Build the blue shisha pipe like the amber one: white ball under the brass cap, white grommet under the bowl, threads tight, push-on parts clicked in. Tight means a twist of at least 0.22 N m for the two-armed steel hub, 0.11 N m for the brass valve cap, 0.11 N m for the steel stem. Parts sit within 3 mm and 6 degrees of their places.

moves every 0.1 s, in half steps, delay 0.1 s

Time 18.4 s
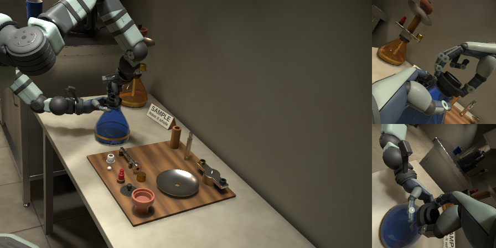C528 R458665602500600500455500589049t513507605i520569605m506570605r491536547e443562572 L460674604592499460460501408046t515495604i518438605m505435605r491428602e352640603

hold
hold
hold
R500506500 Lt498456487
R500512500t504542487
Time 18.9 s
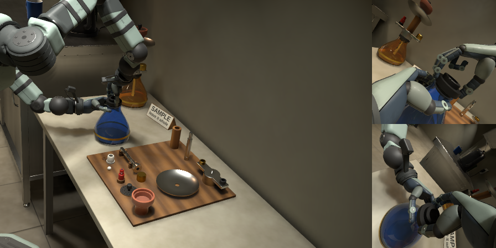C528 R458666601500600500455500589049t513507605i520569605m506570605r491536547e443562572 L460673604592499460460501408046t515495604i518438605m505435605r491428602e352640603

R500518500
R498522498
R501524496
R501528496t504544486i499478495m499479494
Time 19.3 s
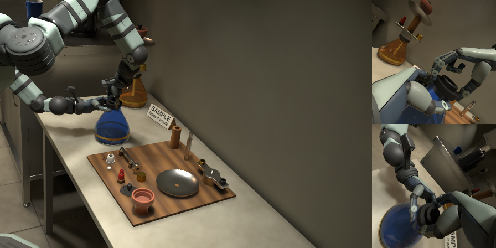C528 R458668602500600501455499589049t513507605i519568605m506569605r491536547e444564573 L460673604592499461461501408046t514495604i518438605m505435605r491427602e352640602

hold
R501526494
hold
L498512504
R501524494
R501518494
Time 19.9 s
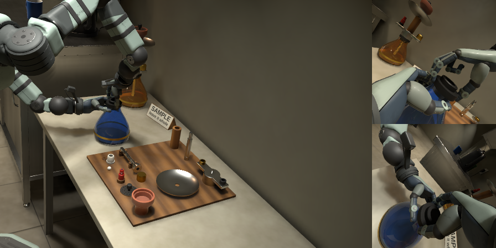C528 R458669602500600501455499589049t513506604i521568605m504569604r491536547e444565573 L460673604592499461461501408046t514495604i518438605m505435605r491427602e352640602

R499512496498498500500
R499504496
R498498498e491500505
R498494498
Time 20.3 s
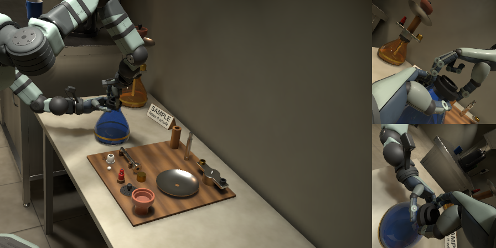C528 R458668602500600500455500589049t513506604i521568605m504569604r491536547e444564573 L460674604592499461461500408046t515495604i518438605m505435605r491428602e352640602

R496492498 Lt497456487i499523493
R496492498
hold
R496492499
hold
